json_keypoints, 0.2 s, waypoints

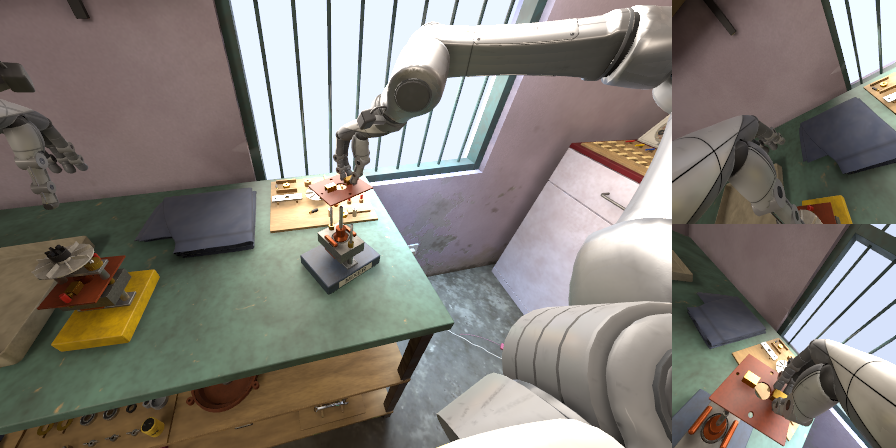R 550 -291 213, 2 4 -100, 99 13 2, 9, tips 17 38 134, 26 64 136, 7 63 135, -11 47 60. L 658 190 276, 0 0 -100, -100 0 0, 104, tips 9 10 133, 25 -112 135, 6 -113 135, -11 -113 131. Base. Head -27 41. Camera 130 -39 496, 67 -35 -65, -46 -89 0
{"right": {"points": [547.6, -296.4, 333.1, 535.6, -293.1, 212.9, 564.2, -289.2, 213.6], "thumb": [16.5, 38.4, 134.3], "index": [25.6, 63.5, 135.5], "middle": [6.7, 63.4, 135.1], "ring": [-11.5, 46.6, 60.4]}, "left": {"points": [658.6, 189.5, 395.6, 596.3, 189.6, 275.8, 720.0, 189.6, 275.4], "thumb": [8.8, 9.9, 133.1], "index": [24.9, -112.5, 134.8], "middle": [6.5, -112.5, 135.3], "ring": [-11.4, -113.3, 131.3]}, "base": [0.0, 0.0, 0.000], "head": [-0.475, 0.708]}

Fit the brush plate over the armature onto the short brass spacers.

{"right": {"points": [515.6, -281.9, 337.9, 506.3, -277.5, 218.0, 526.0, -273.9, 218.2], "thumb": [18.4, 55.1, 128.4], "index": [24.5, 55.2, 132.9], "middle": [6.6, 56.4, 131.1], "ring": [-11.0, 46.0, 60.5]}, "left": {"points": [658.5, 189.6, 395.6, 596.4, 189.5, 275.8, 720.1, 189.6, 275.5]}}
